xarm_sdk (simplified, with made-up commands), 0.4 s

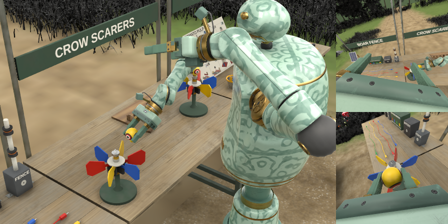R 488 -88 244, 62 52 -58, 64 -76 0, 48. L 348 257 736, 84 -45 -32, -55 -73 -42, 110. Base. Camera 299 1385 1221, 3 -86 -51, -100 -3 0
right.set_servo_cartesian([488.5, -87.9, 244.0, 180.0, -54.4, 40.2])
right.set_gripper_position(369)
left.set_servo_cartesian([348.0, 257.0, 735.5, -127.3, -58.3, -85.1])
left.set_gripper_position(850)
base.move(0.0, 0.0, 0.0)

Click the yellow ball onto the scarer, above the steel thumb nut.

right.set_servo_cartesian([496.5, -82.2, 244.4, 180.1, -54.2, 39.9])
right.set_gripper_position(292)
left.set_servo_cartesian([347.5, 256.6, 735.7, -127.3, -58.3, -85.1])
base.move(0.1, -0.1, 0.0)
